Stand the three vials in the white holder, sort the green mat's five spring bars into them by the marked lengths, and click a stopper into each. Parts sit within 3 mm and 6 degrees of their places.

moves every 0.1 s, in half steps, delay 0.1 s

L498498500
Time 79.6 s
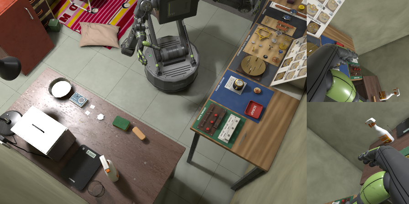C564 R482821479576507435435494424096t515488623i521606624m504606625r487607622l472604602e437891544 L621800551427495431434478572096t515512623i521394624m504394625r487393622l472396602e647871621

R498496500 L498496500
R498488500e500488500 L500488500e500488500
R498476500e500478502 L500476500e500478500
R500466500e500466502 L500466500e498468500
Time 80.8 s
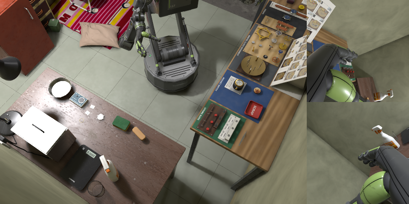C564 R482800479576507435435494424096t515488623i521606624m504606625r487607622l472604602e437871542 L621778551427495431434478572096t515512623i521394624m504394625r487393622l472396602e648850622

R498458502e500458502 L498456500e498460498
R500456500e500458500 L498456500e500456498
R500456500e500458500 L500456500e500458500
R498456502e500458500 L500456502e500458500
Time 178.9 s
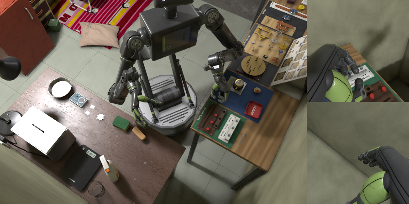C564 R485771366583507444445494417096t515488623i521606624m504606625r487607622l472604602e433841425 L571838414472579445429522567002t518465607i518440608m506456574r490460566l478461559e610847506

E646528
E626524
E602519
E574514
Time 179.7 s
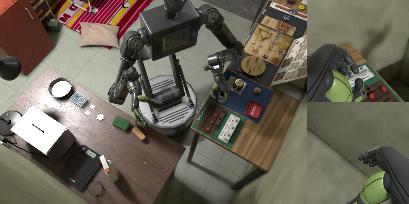C564 R485771366583507444445494417096t515488623i521606624m504606625r487607622l472604602e433841425 L571838414472579445429522567002t518465607i518440608m506456574r490460566l478461559e610847506

hold
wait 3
B499499495
B496498485
B492497473
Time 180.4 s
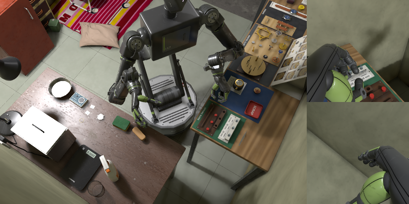C564 R484771366582507444444494417096t515488623i521606624m504606625r487607622l472604602e431841427 L570838413472579445429521567002t518465607i518440608m506456574r490460566l478461559e609847505

B488496463
B485494453
B483493443
B481493436
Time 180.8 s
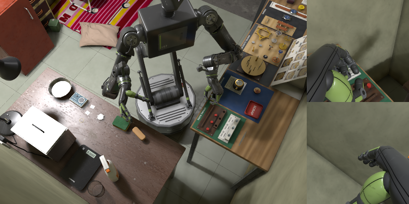C564 R463771374575507434434494425096t515488623i521606624m504606625r487607622l472604602e416841442 L554838411465579449438522575002t518465607i518440608m506456574r490460566l478461559e603847496

B479492430
B478491425
B477491422
B476492420
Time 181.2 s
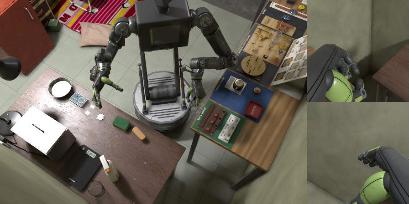C564 R428771393559507420420494440096t515488623i521606624m504606625r487607622l472604602e397841471 L525838410455579458456521587002t518465607i518440608m506456574r490460566l478461559e591847482

B476492421
B477492423
B478492428
B480492433
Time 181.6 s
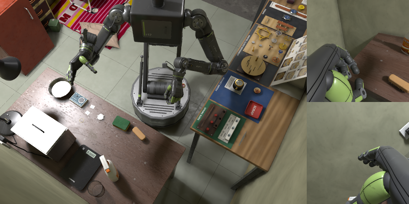C564 R397771423539507408408494461096t515488623i521606624m504606625r487607622l472604602e385841505 L495838416447579469477522595002t518465607i518440608m506456574r490460566l478461559e576847471

B482493440
B485494448
B488495458
B491496469
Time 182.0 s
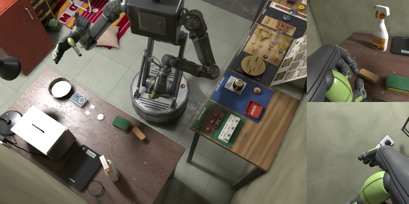C564 R379771446524507403403494475096t515488623i521606624m504606625r487607622l472604602e381841525 L476838424443579478492522597002t518465607i518440608m506456574r490460566l478461559e566847467

B494497480
hold
hold
hold
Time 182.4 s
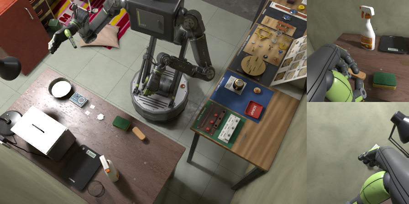C564 R373771457518507402402494482096t515488623i521606624m504606625r487607622l472604602e380841535 L468838429441579481498522598002t518465607i518440608m506456574r490460566l478461559e561847465

L502498501
hold
hold
hold
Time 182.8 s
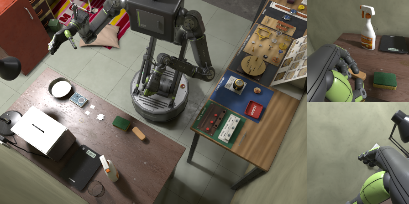C564 R374771456518507402402494482096t515488623i521606624m504606625r487607622l472604602e380841535 L468838428441579482498522598002t518465607i518440608m506456574r490460566l478461559e561847465

hold
hold
L519518512500498496500
L538540523497496490500
L558558533497492486500
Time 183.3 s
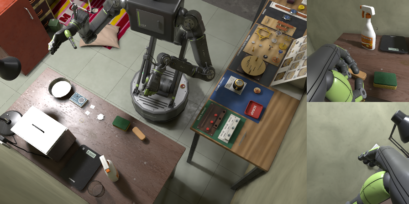C564 R373771456518507402402494482096t515488623i521606624m504606625r487607622l472604602e380841535 L471841430443580481498522598002t518465607i518440608m506456574r490460566l478461559e565848468

L569570539497492484500
L572576540496490483500e574490558
L571578540496490483500
L570578541496490481500
